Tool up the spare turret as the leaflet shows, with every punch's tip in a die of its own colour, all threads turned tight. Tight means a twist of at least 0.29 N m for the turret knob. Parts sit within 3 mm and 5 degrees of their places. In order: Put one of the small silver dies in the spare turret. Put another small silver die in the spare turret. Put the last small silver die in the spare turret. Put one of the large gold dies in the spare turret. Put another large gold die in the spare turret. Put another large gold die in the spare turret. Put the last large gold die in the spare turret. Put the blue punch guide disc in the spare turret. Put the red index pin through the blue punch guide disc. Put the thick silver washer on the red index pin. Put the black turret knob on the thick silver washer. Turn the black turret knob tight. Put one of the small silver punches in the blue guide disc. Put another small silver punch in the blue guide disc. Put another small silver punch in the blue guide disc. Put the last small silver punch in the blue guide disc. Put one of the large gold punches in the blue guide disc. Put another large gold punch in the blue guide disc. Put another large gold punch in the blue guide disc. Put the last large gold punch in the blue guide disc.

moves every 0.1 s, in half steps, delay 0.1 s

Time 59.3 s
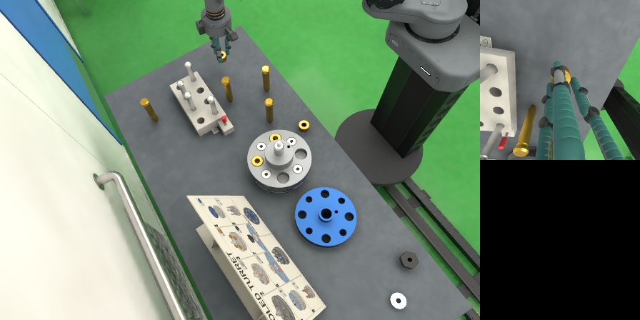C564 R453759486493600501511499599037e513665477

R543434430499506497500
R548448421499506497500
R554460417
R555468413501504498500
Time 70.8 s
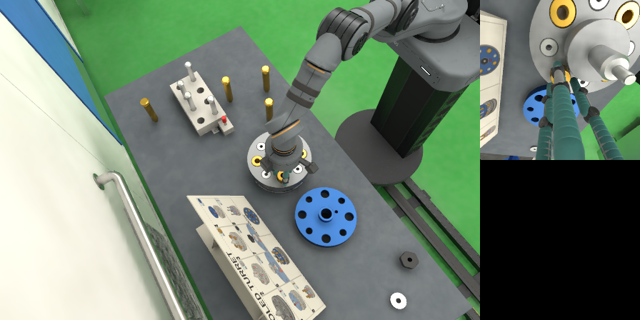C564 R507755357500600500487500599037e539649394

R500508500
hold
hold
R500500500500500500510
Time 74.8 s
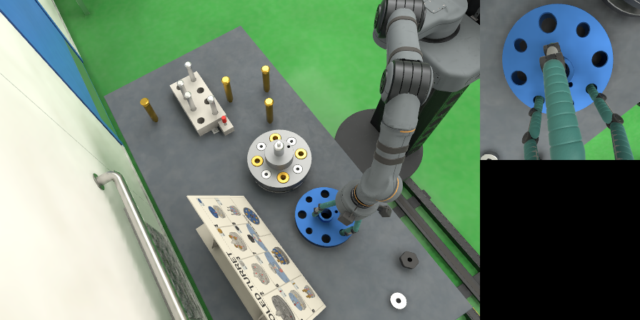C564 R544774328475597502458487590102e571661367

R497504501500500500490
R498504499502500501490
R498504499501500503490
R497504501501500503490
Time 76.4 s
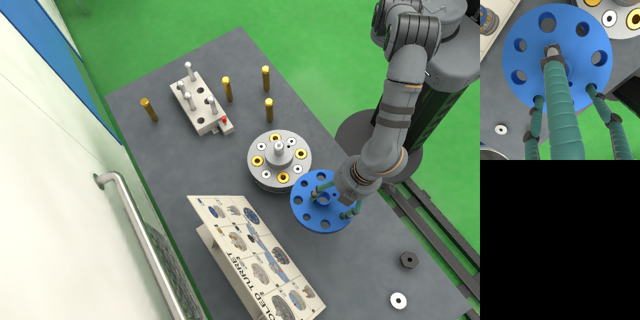C564 R540747333475597500453488587098e570640379

R467426548499494502500
R463432553501496504500
R459440558501496504500
R461446559501496504500
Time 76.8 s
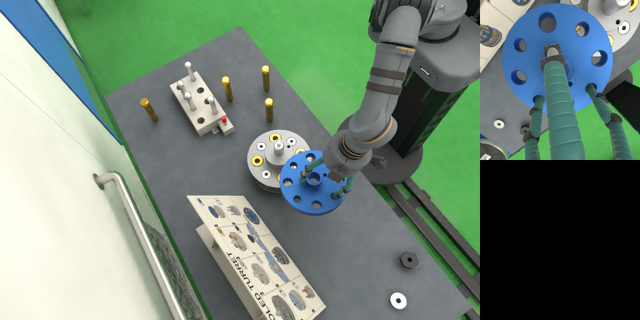C564 R533733343476597499449488585098e567630391

R461454559501496504500
R462460555501496503500
R461462559499496502500
R457462564499496504500
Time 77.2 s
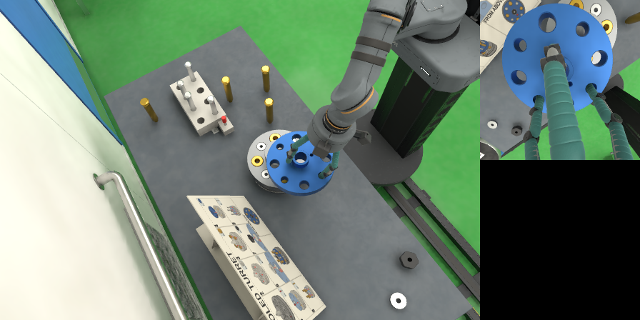C564 R523725356476597498445488583098e563624403

R456466567501496504500
R457474566501496504500
R462490555
R472502545501498504500
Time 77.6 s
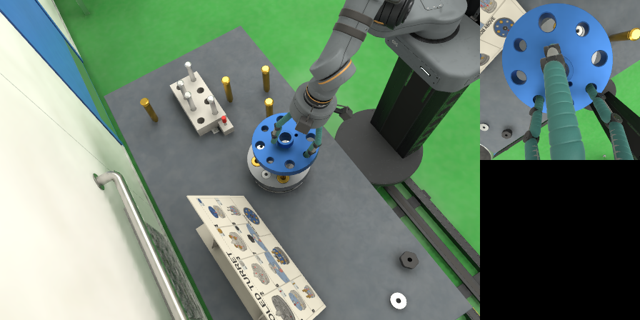C564 R513721370476597497442488581098e560621415

R484512528501496503500
R493514515
R499506504
hold
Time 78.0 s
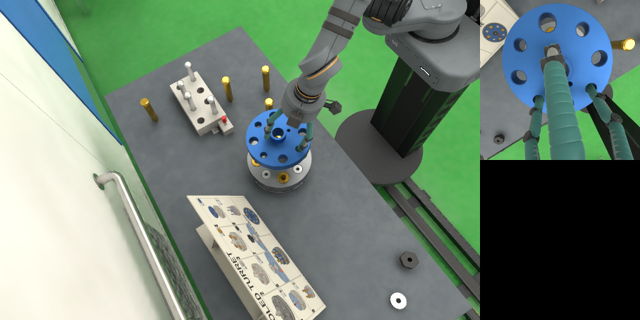C564 R510725375476597497440488579098e557621418

R504486501
hold
R503488503498500506500
R502492501
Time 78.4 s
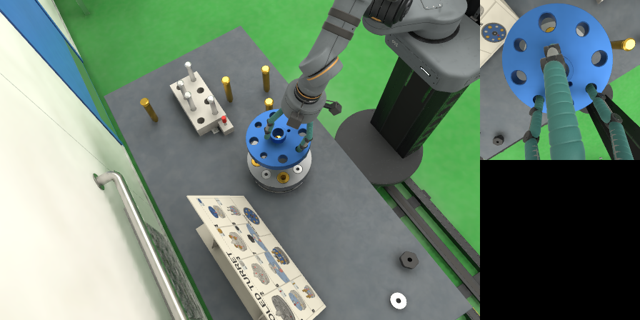C564 R510726375476597497441488579098e557622418

R506494502500500506500
R506498500
R508502501
R506508502
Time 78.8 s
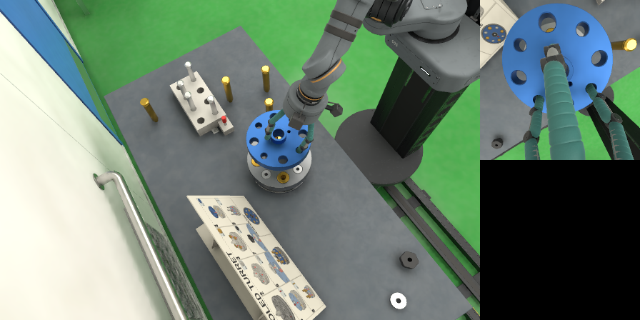C564 R510727375474596497441487580098e557622417

R503512503
R501514503
R502514501
R504516501
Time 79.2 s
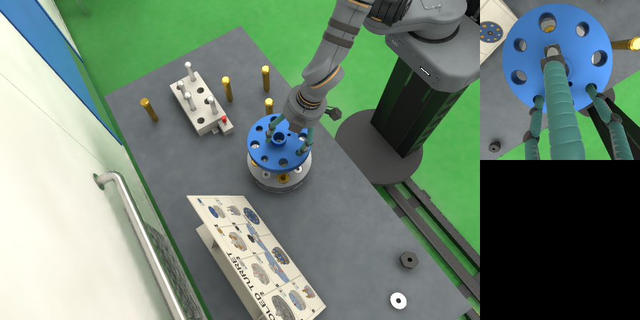C564 R510733376474596497441487580098e556623416

R504516501
R504516501
R504516501
R504516501
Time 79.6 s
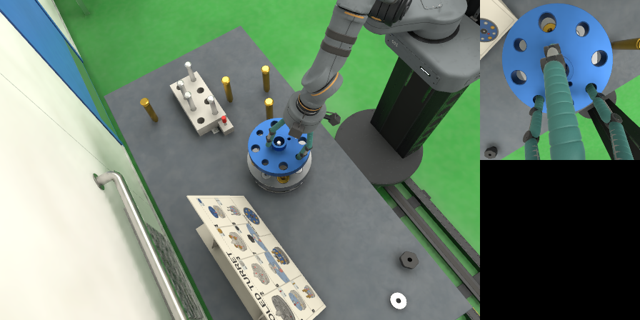C564 R510739376474596497441487580098e554626413

R504512501
R504508501
R504504501
R504496501
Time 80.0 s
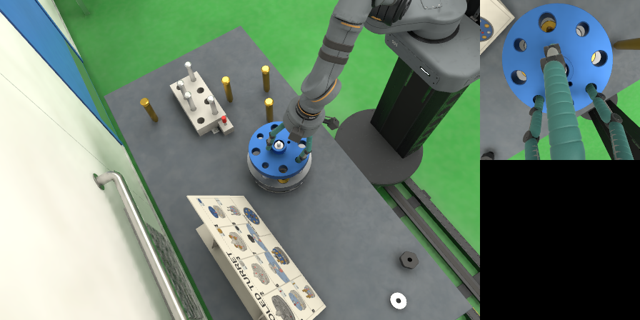C564 R510744376474596497441487580098e552629411

R504490501
hold
hold
R504498501499500502510
R504498501499500502504
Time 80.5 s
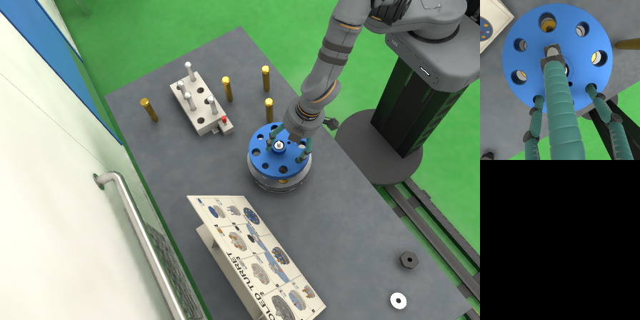C564 R510745376474596497441487580098e552629410

hold
hold
R503498503503500499500
R503494503503500492500
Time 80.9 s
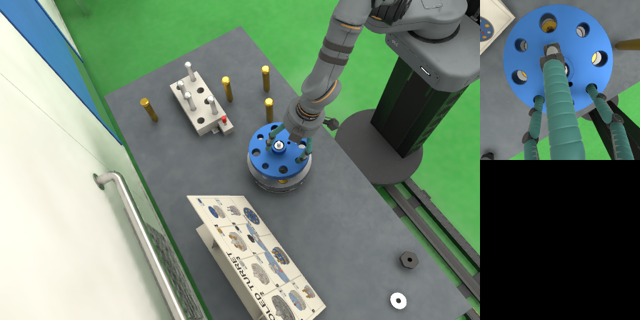C564 R510745375473596496441487580102e552630410

R503492505503500486500
R501492503501500484500
R501488503503500480500
R500482500503500478500
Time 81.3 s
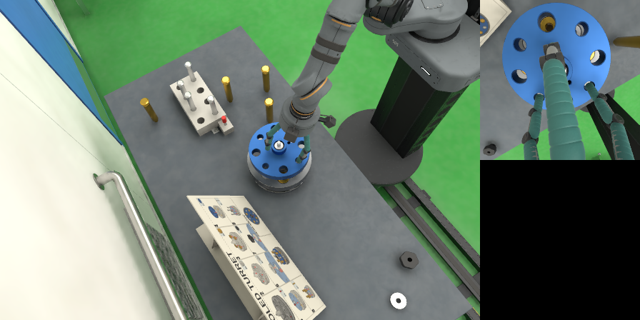C564 R510743376483599498440491579102e549630411

R500468500502502482500
R497448503501502490500
R485438512501504496460
R471444524501506498460
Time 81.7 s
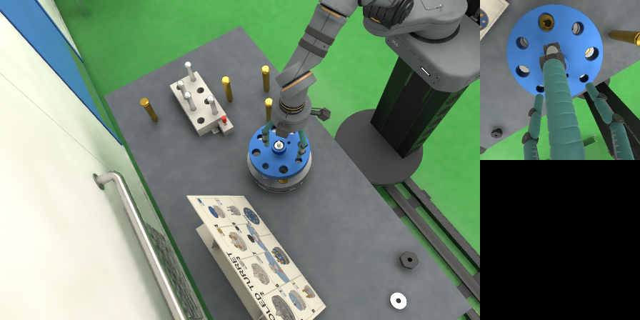C564 R510734376494600499440497580102e547629412

R451464538501506498460
R431488553501508498460
R420508562501508498460
R417520563501508498460
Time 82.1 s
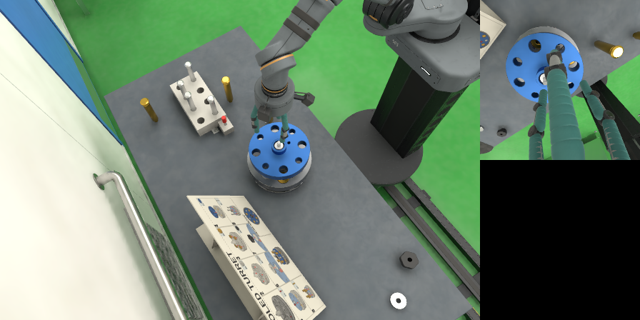C564 R500728383495600500443498582079e544628418

R424526557501508498468
R432530551500508500500
R437532548500508500500
R437532550500508500500
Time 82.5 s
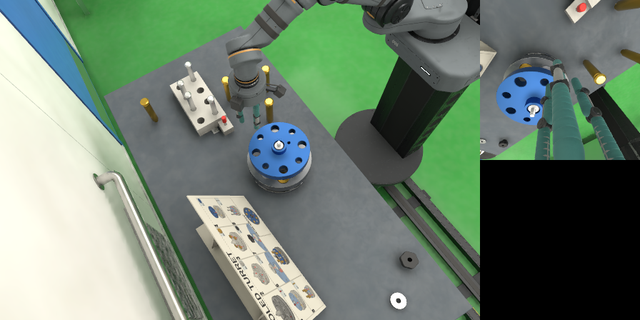C564 R484733395498600500448499585043e532636423

R432536551500508500500
R427542553500508500500
R430546552500508500500
R435548548500508500500
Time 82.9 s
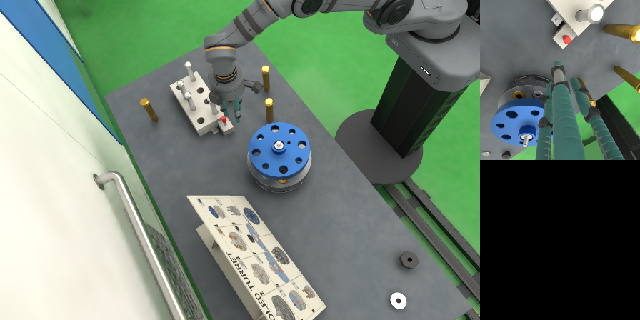C564 R469741407499600500453499589038e521648427

R449546538500506500500
R464540524500504500500
R482528511499504502500
R492514504
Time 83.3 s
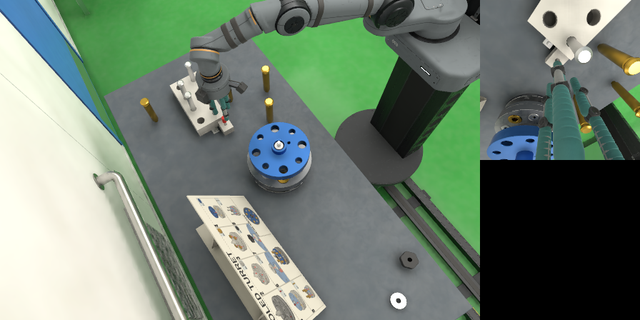C564 R458751415501600500458501591038e513665431

hold
hold
hold
hold
R498518499
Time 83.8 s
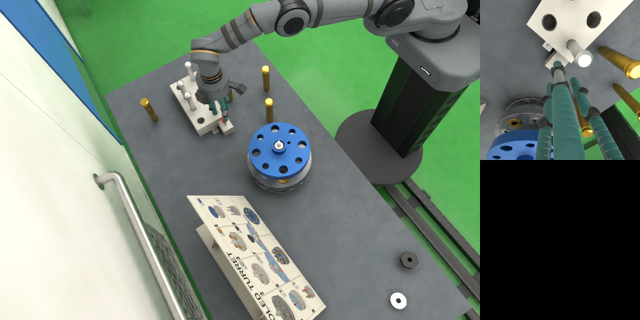C564 R457752415500600500459500591038e513666431

R499536497500500500489
R499544497
R499538497
R498522499
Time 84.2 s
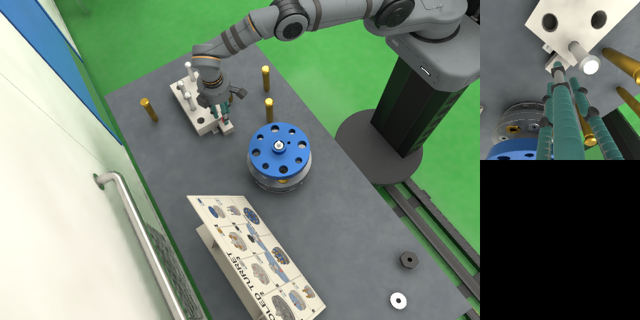C564 R457757415500600500459500591036e512670431

hold
hold
R500500500500500500481
hold
